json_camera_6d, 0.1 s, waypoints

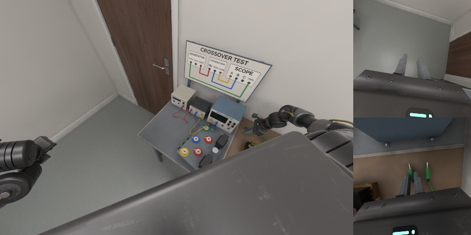R 510 100 849, -31 41 86, 44 -74 51, 11. L -539 139 478, -52 20 83, 52 -69 50, 26. Base. Camera 1620, 0 -57 -82
{"right": {"position": [0.510, 0.100, 0.849], "rotation": [-0.842, -0.538, -0.043, 0.444, -0.735, 0.512], "gripper": 0.011}, "left": {"position": [-0.539, 0.139, 0.478], "rotation": [-0.672, -0.694, -0.258, 0.524, -0.693, 0.495], "gripper": 0.026}, "base": [0.000, 0.000, 0.000]}

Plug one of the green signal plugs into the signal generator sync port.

{"right": {"position": [0.531, 0.010, 0.796], "rotation": [-0.785, -0.617, -0.057, 0.555, -0.741, 0.378], "gripper": 0.000}, "left": {"position": [-0.539, 0.138, 0.477], "rotation": [-0.672, -0.694, -0.258, 0.525, -0.692, 0.496], "gripper": 0.026}, "base": [0.000, 0.000, 0.000]}
